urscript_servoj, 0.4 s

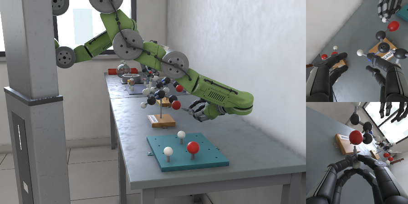R joints 33 23 31 13 113 -143 -28, 492 -227 69, -1 94 -33, 66 26 71, 0, tips 20 -3 145, 18 6 146, -18 3 145, -18 -6 146. L joints -25 -43 83 81 33 -104 74, 485 8 221, 52 -25 -82, -84 -34 -43, 47, tips 18 31 146, 18 -31 146, -18 -31 146, -18 31 146. Torso joints 741. Base. Camera -464 -1068 444, 63 73 -26, 76 -65 0
servoj([0.5712, 0.4039, 0.5445, 0.2218, 1.9732, -2.4877, -0.4833]) # right
rq_move(255) # right
set_thumb([0.020, -0.003, 0.145]) # right
set_index([0.018, 0.006, 0.146]) # right
set_middle([-0.018, 0.003, 0.145]) # right
set_ring([-0.018, -0.006, 0.146]) # right
servoj([-0.4338, -0.7566, 1.4502, 1.4177, 0.5728, -1.8064, 1.2855]) # left
rq_move(161) # left
set_thumb([0.018, 0.031, 0.146]) # left
set_index([0.018, -0.031, 0.146]) # left
set_middle([-0.018, -0.031, 0.146]) # left
set_ring([-0.018, 0.031, 0.146]) # left
set_torso([0.741])
set_base([0.000, 0.000, 0.0000])

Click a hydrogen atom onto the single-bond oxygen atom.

servoj([0.5819, 0.3288, 0.6266, 0.2421, 1.9766, -2.4722, -0.4562]) # right
set_thumb([0.019, 0.027, 0.122]) # right
set_index([0.018, -0.041, 0.107]) # right
set_middle([-0.018, -0.038, 0.109]) # right
set_ring([-0.018, 0.038, 0.108]) # right
servoj([-0.4340, -0.7579, 1.4504, 1.4191, 0.5727, -1.8065, 1.2857]) # left
rq_move(160) # left
set_thumb([0.018, 0.032, 0.146]) # left
set_middle([-0.018, -0.032, 0.146]) # left
set_base([0.000, 0.000, 0.0005])
